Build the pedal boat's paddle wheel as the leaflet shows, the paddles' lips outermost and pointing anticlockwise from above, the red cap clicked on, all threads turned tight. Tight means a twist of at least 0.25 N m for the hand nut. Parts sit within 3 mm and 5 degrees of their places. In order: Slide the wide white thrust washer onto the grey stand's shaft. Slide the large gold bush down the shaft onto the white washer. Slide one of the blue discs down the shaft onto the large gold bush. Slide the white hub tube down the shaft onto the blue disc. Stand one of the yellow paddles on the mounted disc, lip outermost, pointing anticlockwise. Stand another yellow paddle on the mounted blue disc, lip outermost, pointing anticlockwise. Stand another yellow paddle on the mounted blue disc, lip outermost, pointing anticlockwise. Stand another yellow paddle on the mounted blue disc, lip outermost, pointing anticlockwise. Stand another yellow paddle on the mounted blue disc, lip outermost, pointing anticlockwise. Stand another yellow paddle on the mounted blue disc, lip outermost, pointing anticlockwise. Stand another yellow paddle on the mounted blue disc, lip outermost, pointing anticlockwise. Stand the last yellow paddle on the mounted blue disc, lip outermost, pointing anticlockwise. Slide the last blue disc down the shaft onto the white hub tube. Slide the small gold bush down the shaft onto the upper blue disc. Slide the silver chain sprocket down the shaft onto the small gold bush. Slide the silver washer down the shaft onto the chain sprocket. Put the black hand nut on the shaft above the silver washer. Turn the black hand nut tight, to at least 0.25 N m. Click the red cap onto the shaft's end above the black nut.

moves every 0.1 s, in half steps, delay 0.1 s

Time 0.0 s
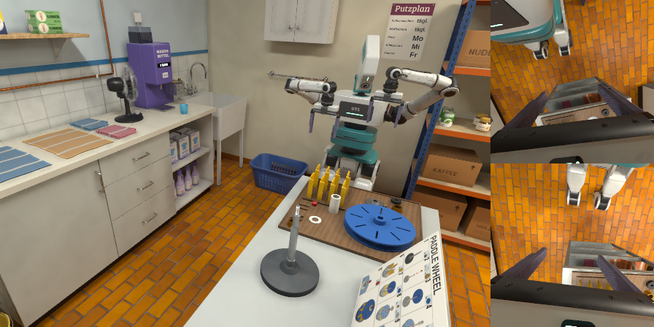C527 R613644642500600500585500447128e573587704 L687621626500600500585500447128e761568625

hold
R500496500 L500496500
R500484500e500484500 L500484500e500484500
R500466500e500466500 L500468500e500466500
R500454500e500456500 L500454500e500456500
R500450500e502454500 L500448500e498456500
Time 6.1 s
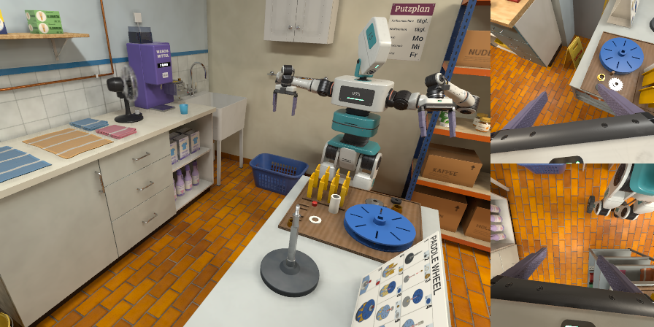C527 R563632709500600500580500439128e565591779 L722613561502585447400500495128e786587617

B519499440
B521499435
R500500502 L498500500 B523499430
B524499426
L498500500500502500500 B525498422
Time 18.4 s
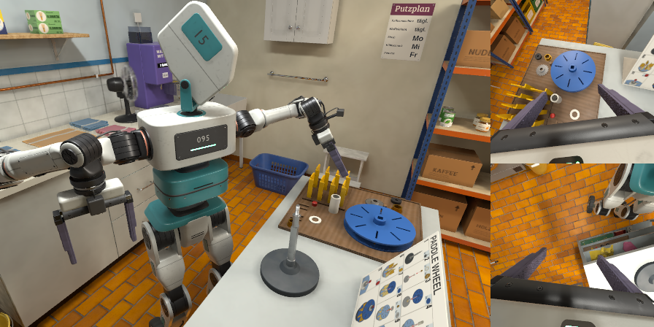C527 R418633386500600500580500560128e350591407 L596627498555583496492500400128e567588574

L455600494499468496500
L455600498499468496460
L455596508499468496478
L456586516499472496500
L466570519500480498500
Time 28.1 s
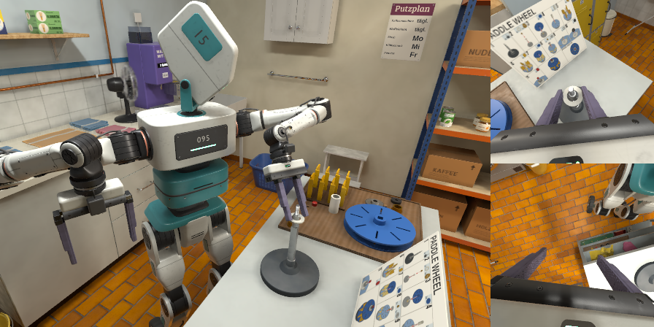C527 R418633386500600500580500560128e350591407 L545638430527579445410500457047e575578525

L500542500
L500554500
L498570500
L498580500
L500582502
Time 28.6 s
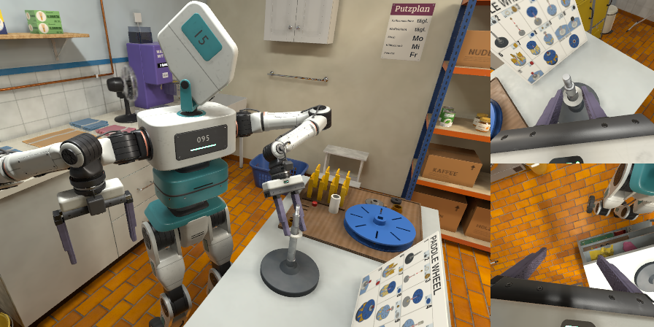C527 R418633386500600500580500560128e350591407 L545653430527579445410500457047e576585523

L500582502
L500582500
L500576500
L500564502
L500546502e497522492
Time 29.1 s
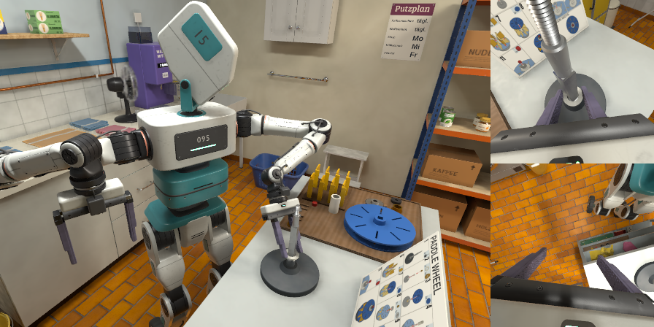C527 R418633386500600500580500560128e350591407 L545675430527579445410500457047e576598519

L500532502e497510490
L498520502e499504494
L498510502e500504498
L498504502e500500498
Le500502500
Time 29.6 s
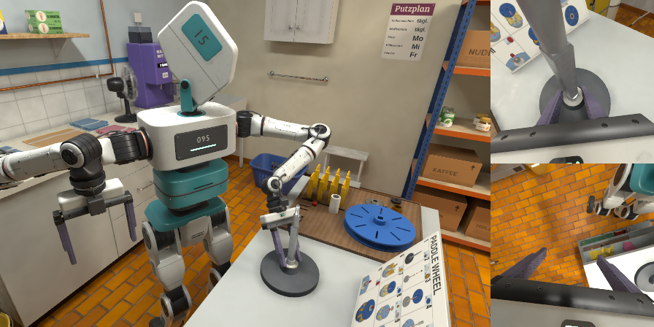C527 R418633386500600500580500560128e350591407 L545683430527579444410500457047e576601518

hold
hold
L500500500500500500500
hold
hold
hold
L500500500500500500523
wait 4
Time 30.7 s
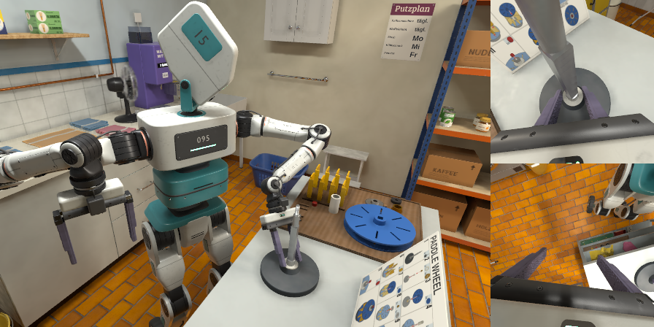C527 R418633386500600500580500560128e350591407 L545683430527579444410500457062e576601518

hold
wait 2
L491488521
L482476545500500502500
L486468560
L501468566
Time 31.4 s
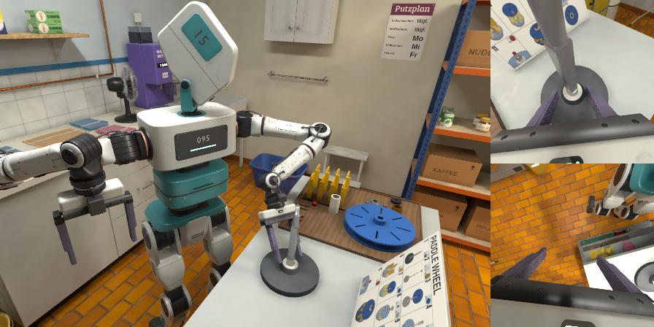C527 R418633386500600500580500560128e350591407 L543680434526579444410500457070e576601521

L538474562500496500500
L576482555500490498500
L600486551498480498500
L612488554498470498500
L616488557497464496500
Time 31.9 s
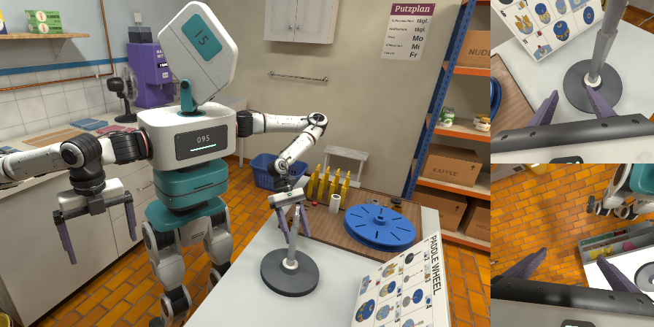C527 R418633386500600500580500560128e350591407 L557673450531578446413500450070e577597545

L614488558496464497500
L611490562496464497500
L610490566497464494500
L608490568497464494500
L608492570497462494490
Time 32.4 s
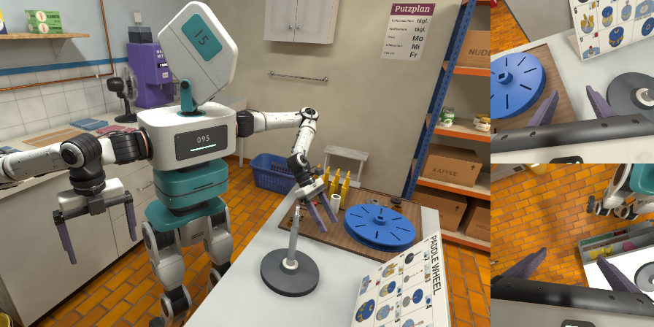C527 R418633386500600500580500560128e350591407 L588670467550575457435500424070e572598566

L608492572497462494500
L606494571499464494500
L606494571499464494500
L608496570499464494500
L608498568499464494500
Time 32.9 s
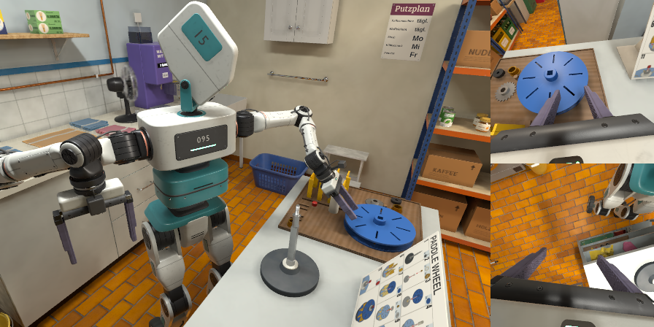C527 R418633386500600500580500560128e350591407 L617669487565572475464500407060e567598575

L606498569499464494500
L606500569499464494500e510494483
L606504567499464494500
L606508567501464494500
Re500500502 L604512567501466494500e522496455
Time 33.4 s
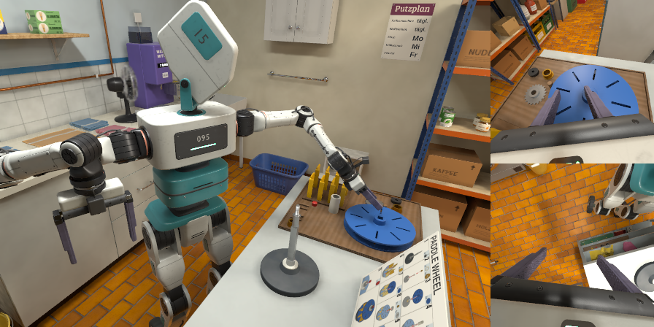C527 R418632386500600500580500560128e350590407 L647669506573568498498500400060e569598572

L601514565501466494500e525496446
L599512562501466494500e522502437
L579522550501476496500e518510441
L557528535501486496500
L535528520
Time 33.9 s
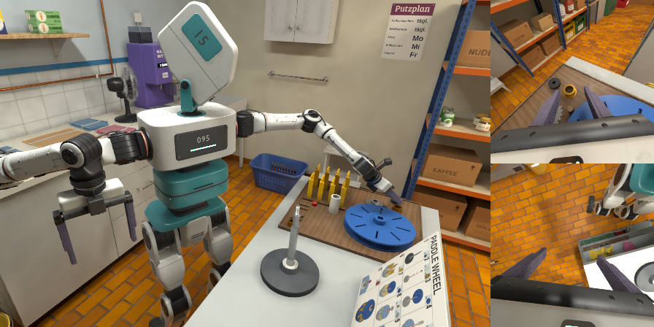C527 R418633386500600500580500560128e350591407 L673673523573565521527500404060e575598557

L519524508
L508518501
L504510499
L502506500
hold
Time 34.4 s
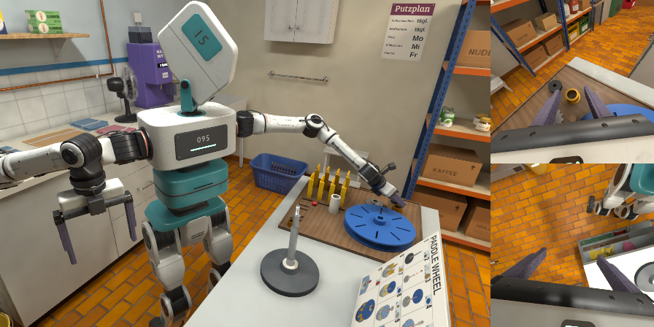C527 R418633386500600500580500560128e350591407 L679679526573564523530500405060e576601551

hold
hold
L506514503
L513528506
L515534508
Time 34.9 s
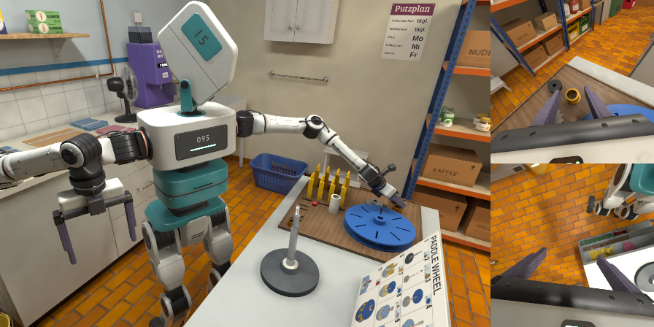C527 R418633386500600500580500560128e350591407 L680681526573564523530500405060e576602550

L513530508
L511524505
L508516503500500500460
L504510501500500500460
L502506502500500500460
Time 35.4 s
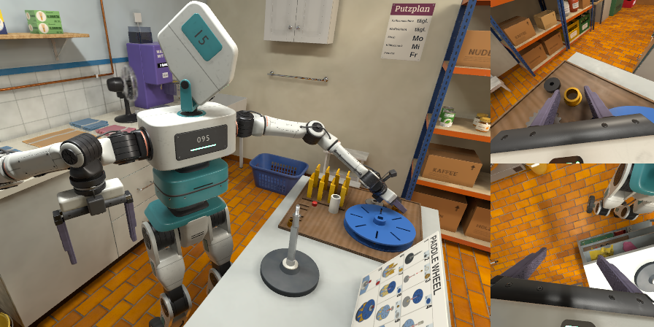C527 R418633386500600500580500560128e350591407 L683688528573564523530500405060e577607545

hold
L500502500500500500460
L500500500500500500490
L500500500500500500490
L500500500500500500490
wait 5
L497474494
L490448487500504500500
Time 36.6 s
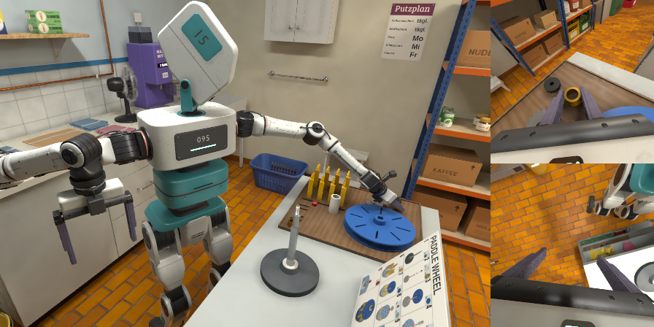C527 R418633386500600500580500560128e350591407 L683688528573564523530500405039e577607544

L478426473500510500500
L464420456500516500500
L444424441500522500500
L425430435500524500500
L414438433500524500500
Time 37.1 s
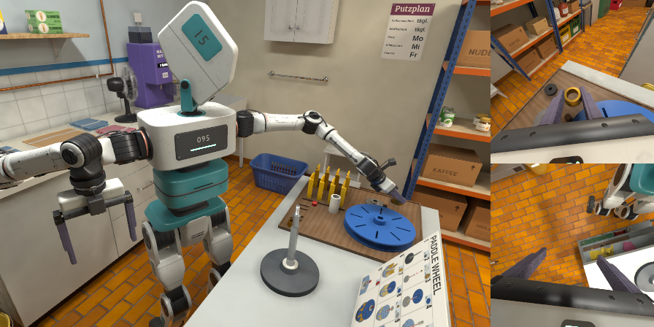C527 R418633386500600500580500560128e350591407 L675670519575564514518500402039e575598558

L410444433500524500500
L406450432500526500500
L404450432500526500500
L404452432500524500500
L402454432500524502500
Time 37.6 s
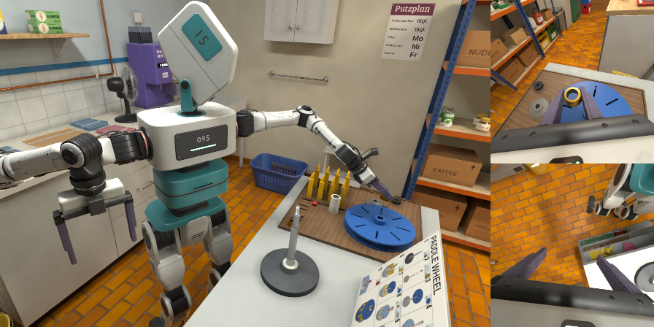C527 R418633386500600500580500560128e350591407 L650655500577564496495500400039e569597571

L402456432500526502500
Re500500502 L402454432500526500500e502488498
L400454432500524500500
L400454430500524502500
L400456430500526502500
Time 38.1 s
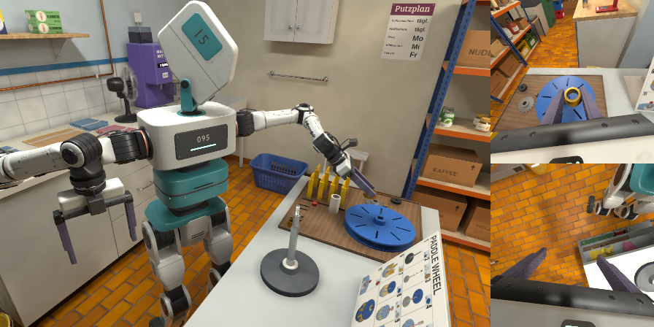C527 R418632386500600500580500560128e350591407 L623642482574564479472500404039e569594572

L400454430500526500500
L400454430500526500500e516472454
L400454430500526500500e515462448
L400454430500524500500
L400454432500524502500
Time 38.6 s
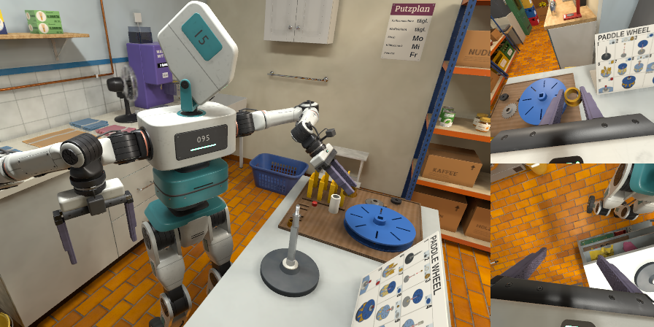C527 R418633386500600500580500560128e350591407 L596630464567564462450501413039e573588561

L400454430500526502500
L400454430500526500500
L400456432498526500500e497450428
L400460432498524500500
L405468436500524500500
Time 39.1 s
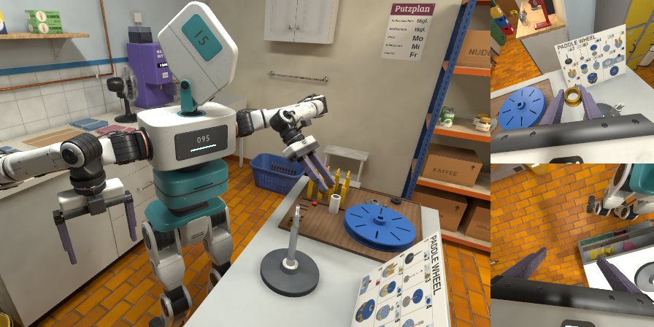C527 R418633386500600500580500560128e351591407 L569617445556564448431501427039e575576542

L411480439500522500500
L427500451498516500500
L447518465
L471526480500504500500e491496465
L489526493
